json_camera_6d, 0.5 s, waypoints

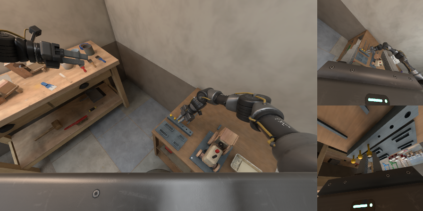R 152 110 858, -48 61 64, 27 79 -55, 14. L -317 -191 484, 75 -7 66, 66 0 -75, 70. Base. Head 0 55. Camera 1621, 0 -57 -82
{"right": {"position": [0.152, 0.110, 0.858], "rotation": [0.838, 0.092, 0.538, 0.268, 0.790, -0.552], "gripper": 0.014}, "left": {"position": [-0.317, -0.191, 0.484], "rotation": [-0.053, -0.997, -0.048, 0.660, 0.001, -0.752], "gripper": 0.070}, "base": [0.000, 0.000, 0.000], "head": [-0.002, 0.959]}

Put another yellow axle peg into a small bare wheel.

{"right": {"position": [0.153, 0.083, 0.805], "rotation": [0.823, 0.092, 0.561, 0.275, 0.798, -0.535], "gripper": 0.007}, "left": {"position": [-0.317, -0.190, 0.484], "rotation": [-0.053, -0.997, -0.049, 0.660, 0.002, -0.751], "gripper": 0.070}, "base": [0.000, 0.000, 0.000], "head": [-0.002, 0.959]}
